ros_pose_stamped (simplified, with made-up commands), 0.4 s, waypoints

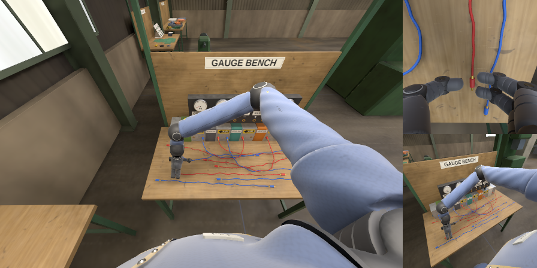R 590 86 47, 3 12 -99, -98 21 -1, 23, tips 0 -23 159, 15 22 160, -15 22 160. Base. Camera 137 -15 883, 67 -9 -74, -14 -99 0
pose: {position: {x: 0.5900, y: 0.0863, z: 0.0473}, orientation: {x: -0.628, y: 0.775, z: 0.037, w: 0.050}}
gripper: {position: 0.0228}
thumb: {thumb_x: 0.0000, thumb_y: -0.0233, thumb_z: 0.1587}
index: {index_x: 0.0152, index_y: 0.0221, index_z: 0.1600}
middle: {middle_x: -0.0152, middle_y: 0.0218, middle_z: 0.1600}
base: {forward: 0.0000, left: 0.0000, turn_left: 0.000}

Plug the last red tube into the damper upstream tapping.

pose: {position: {x: 0.5846, y: 0.1011, z: 0.0298}, orientation: {x: -0.637, y: 0.769, z: 0.046, w: 0.043}}
gripper: {position: 0.0237}
thumb: {thumb_x: 0.0000, thumb_y: -0.0239, thumb_z: 0.1585}
index: {index_x: 0.0152, index_y: 0.0225, index_z: 0.1600}
middle: {middle_x: -0.0152, middle_y: 0.0216, middle_z: 0.1599}
base: {forward: 0.0001, left: 0.0000, turn_left: 0.000}
